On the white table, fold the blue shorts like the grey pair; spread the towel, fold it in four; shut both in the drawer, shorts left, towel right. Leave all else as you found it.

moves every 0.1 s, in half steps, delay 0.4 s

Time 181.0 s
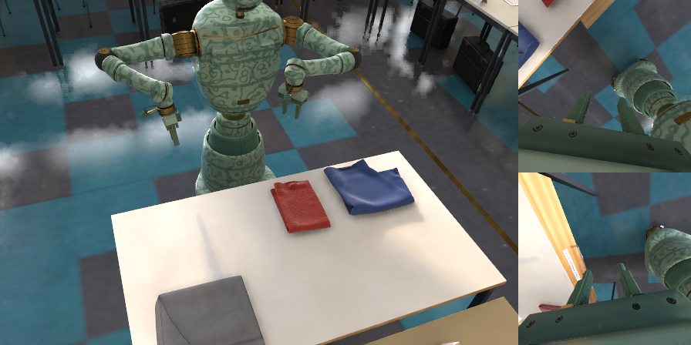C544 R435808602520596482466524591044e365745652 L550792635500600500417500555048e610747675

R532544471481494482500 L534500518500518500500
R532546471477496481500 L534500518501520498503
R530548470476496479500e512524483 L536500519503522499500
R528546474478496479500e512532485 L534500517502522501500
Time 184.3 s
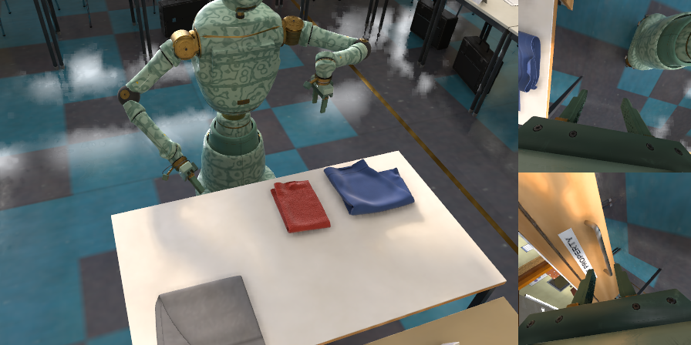C544 R461852577564552443482582554034e380787651 L580792650500600500459500591061e625752704

R519520481501500503500e527516484
R519520481
R519518481
R518514485
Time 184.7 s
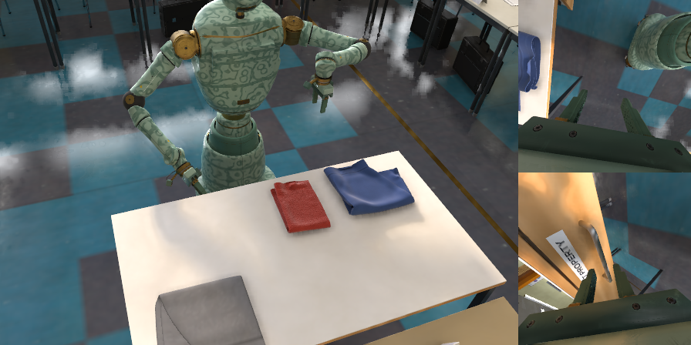C544 R465857573564552444482582554031e385791648 L580792650500600500459500591061e625752704

R517512487
R512510490
R507506492
R501504496
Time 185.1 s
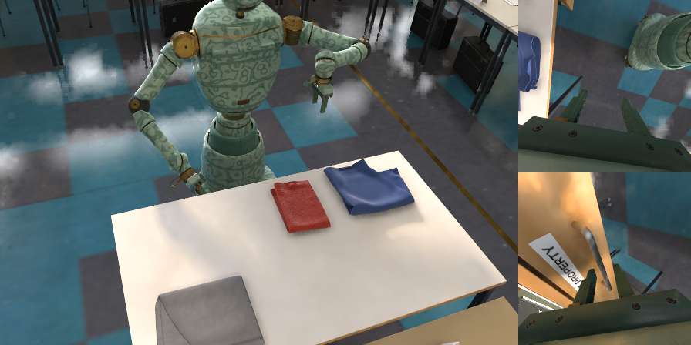C544 R469861569564552444481582554031e391794645 L580792650500600500459500591061e625752704

hold
hold
hold
R500498500500500500484
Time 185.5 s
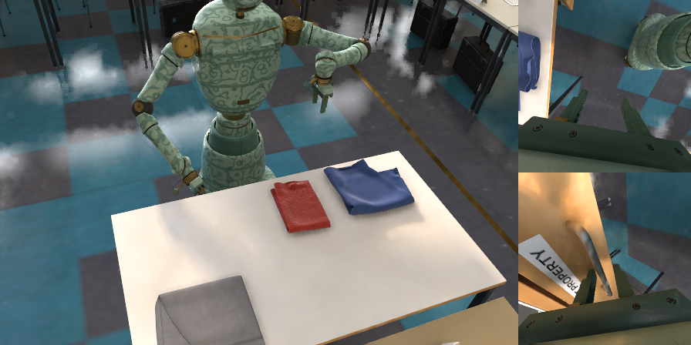C544 R472863567564553444481582554031e394795642 L580792650500600500459500591061e625752704

hold
hold
hold
R499500502500500500485
hold
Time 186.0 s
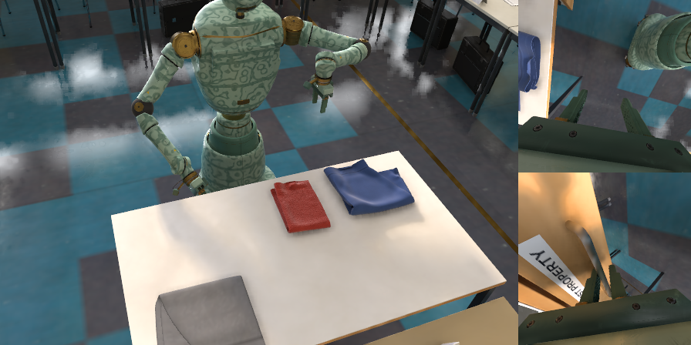C544 R472863567564552444481582554015e395795642 L580792650500600500459500591061e625752704

hold
hold
hold
hold
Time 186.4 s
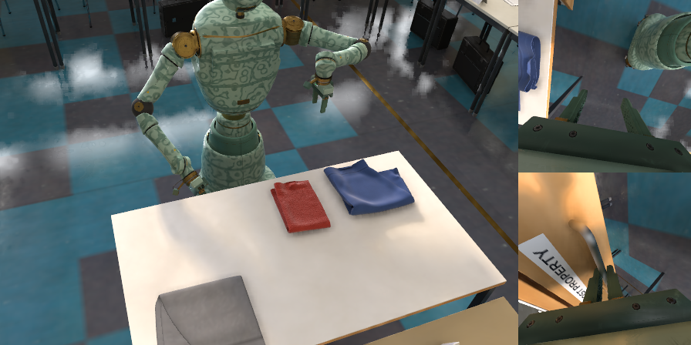C544 R472862567564552444480582554010e395795642 L580792650500600500459500591061e625752704

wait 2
R498504506
R496504511
R493504521
R490504528 L499498502
R487504536
R485504541
R484504543504500499500
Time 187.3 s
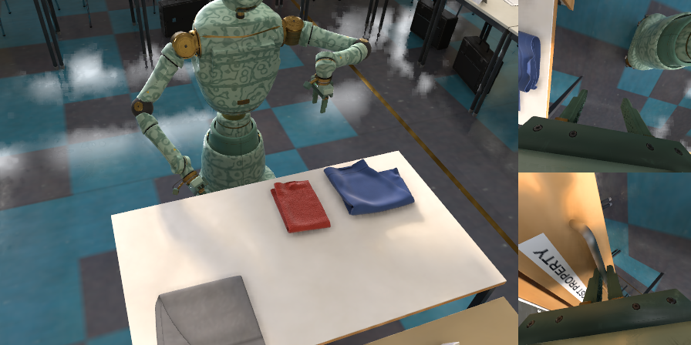C544 R472862568564552444480582553010e394795642 L580792650500600500459500591061e625752704

R484504543
R484502545504500499500
R484502545
R484502543
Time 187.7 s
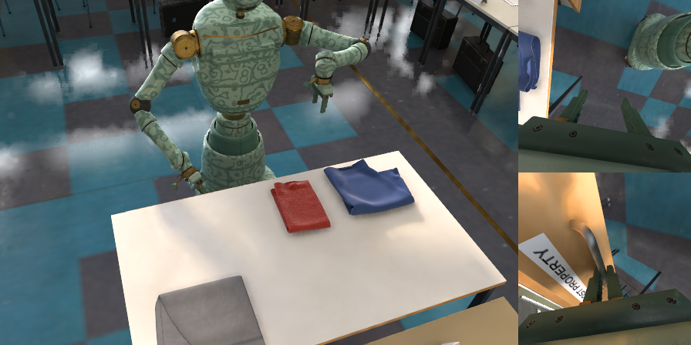C544 R469862575564552443480582554010e391797649 L580792650500600500459500591061e625752704

R484502543
R484502543
R484500543503500499500
R484500543
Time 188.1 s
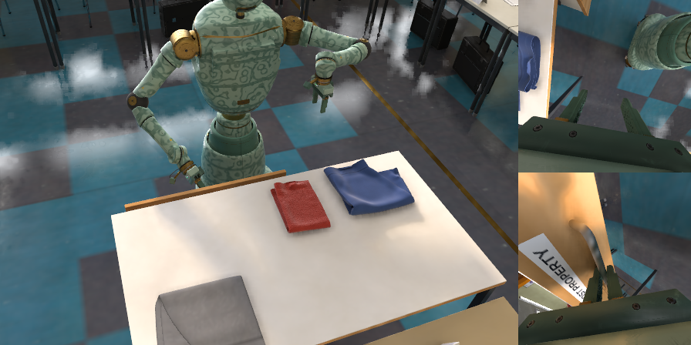C544 R466862583563553444480581555010e386798657 L580792650500600500459500591061e625752704

R484500543
R484500543
R485500541
R485500541
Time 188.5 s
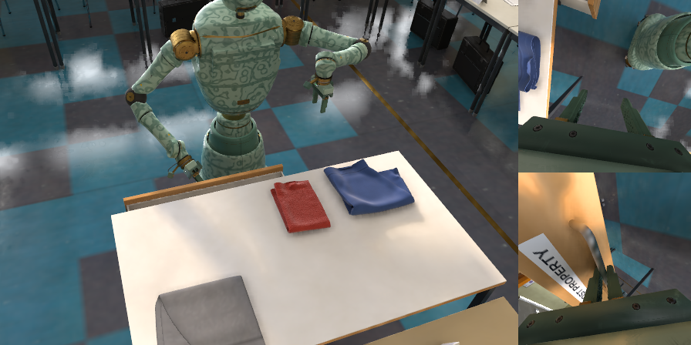C544 R463862592563554444480581555010e383798665 L580792650500600500459500591061e625752704

R484500543
R484500543
R485498541
R485498541
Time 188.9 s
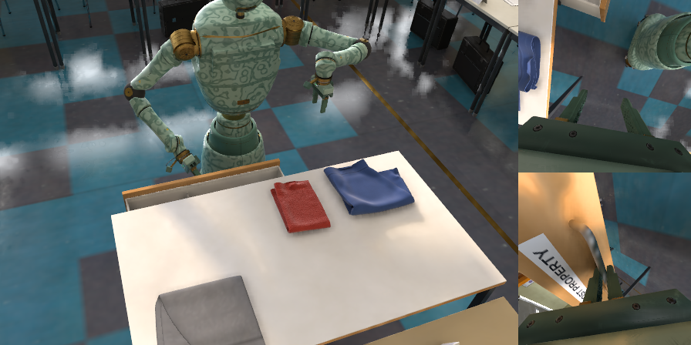C544 R460862600563554444479581555010e380797673 L580792650500600500459500591061e625752704

R485498541500500500500
R486498540
R487498536
R490498528
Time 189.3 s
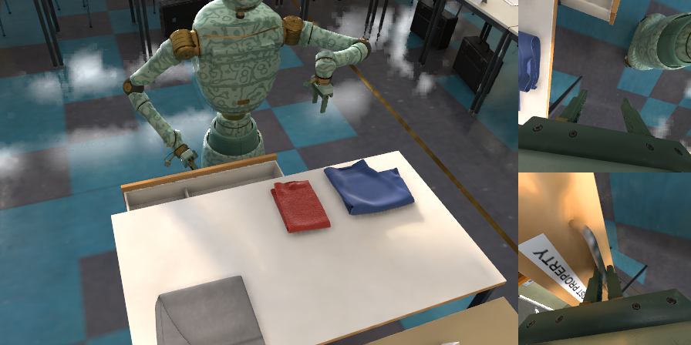C544 R457862609563554445480581555010e377796681 L580792650500600500459500591061e625752704

R493498521
R495498513
hold
R499498504
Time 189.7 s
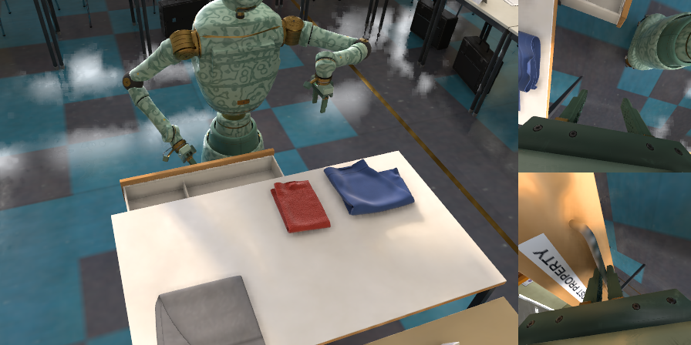C544 R454862617563554445479581555010e376794689 L580792650500600500459500591061e625752704

hold
hold
R499498504
R497498508
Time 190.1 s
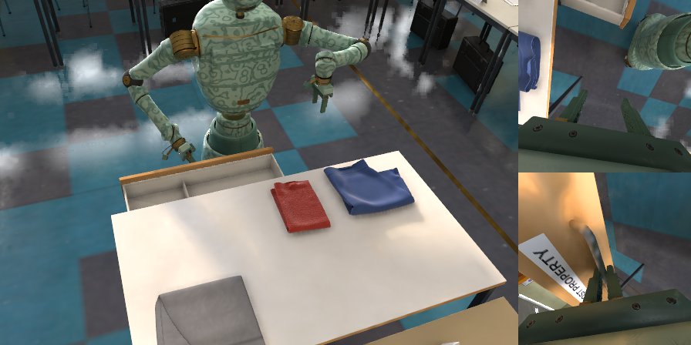C544 R454862619563554445479581555010e375793691 L580792650500600500459500591061e625752704

R497498509
R495498513
R495498513
R495498515
R495498513
R495498513
R495498513
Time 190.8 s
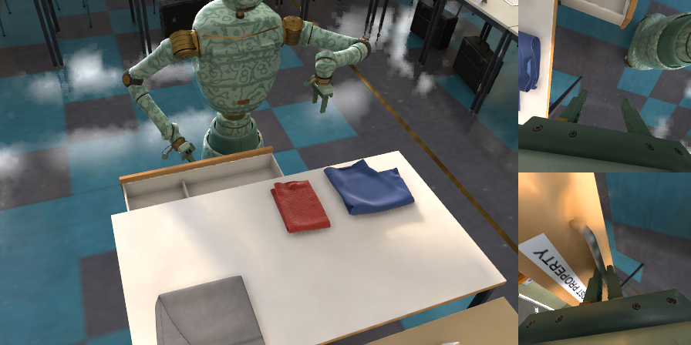C544 R453862620563554445479581555010e375792692 L580792650500600500459500591061e625752704

R495498513
R495498513
R495498513
R495498513
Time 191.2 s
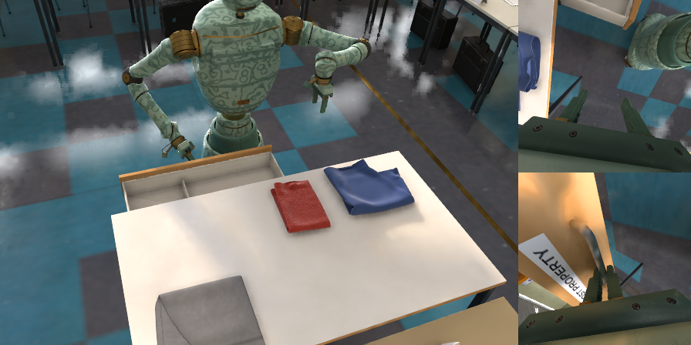C544 R452862622563554445479581555010e374792694 L580792650500600500459500591061e625752704

R497498514
R496498516
R496498516
R497498514
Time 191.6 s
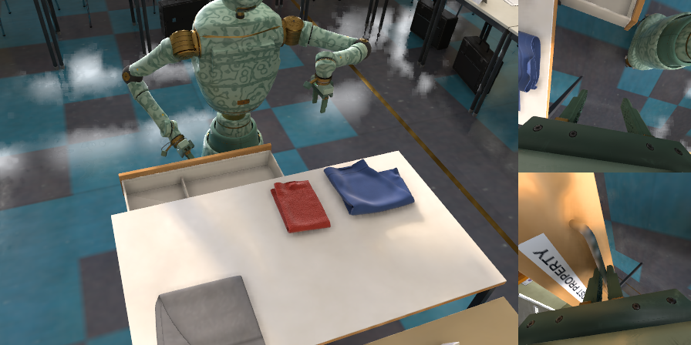C544 R452862625563554445479581555010e374791696 L580792650500600500459500591061e625752704

R497498514
R497498514
R497498514
R497498514
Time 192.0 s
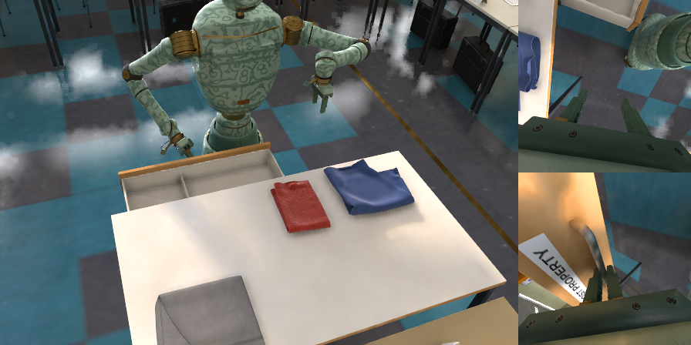C544 R451862627563554445479581555010e374790699 L580792650500600500459500591061e625752704

R497498514
R497498514
R497498514
R496498516
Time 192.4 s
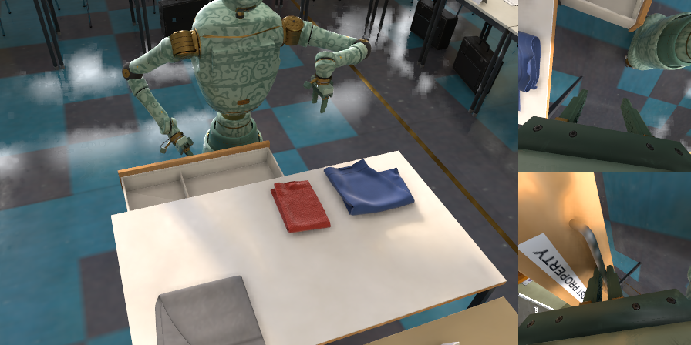C544 R450862630563554445479581555010e374789700 L580792650500600500459500591061e625752704

R496498516
R497498514
R497498514
R497498514
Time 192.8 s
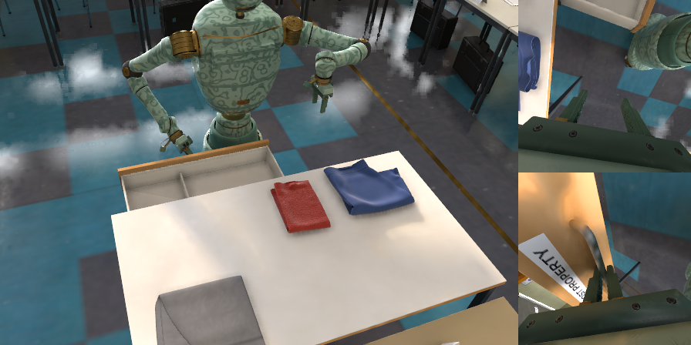C544 R449862632563554445480581555010e373788702 L580792650500600500459500591061e625752704

R497498514
R497498514
R497498514
R497498514
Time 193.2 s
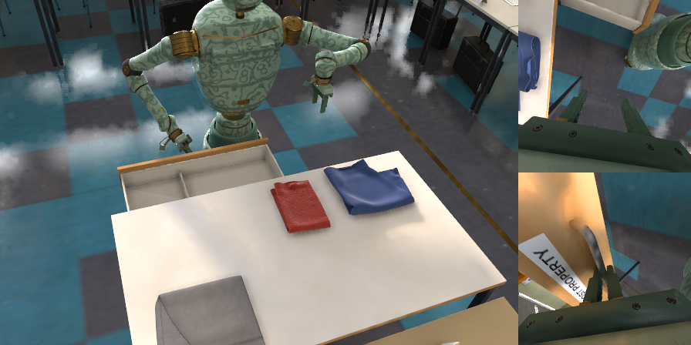C544 R448862634563554445480581555010e373787704 L580792650500600500459500591061e625752704

R497498514
R497498514
R496498516
R496498516
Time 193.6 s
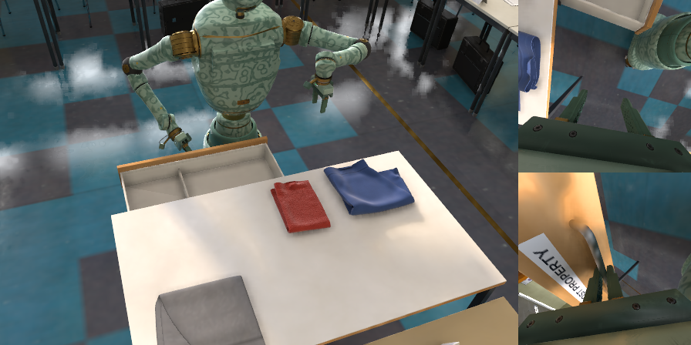C544 R447862637563554445480581555010e373786706 L580792650500600500459500591061e625752704

R497498514
R497500514
R497500514
R497500514
